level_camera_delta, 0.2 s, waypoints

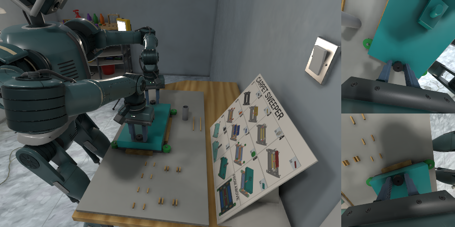R -115 467 551, 0 100 1, -98 0 21, 34. L -86 466 804, 0 100 0, -99 0 -17, 34. Base. Camera 543, 0 55 83, 100 0 0

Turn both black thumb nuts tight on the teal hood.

R500500500500448499500 L500500500500448500500
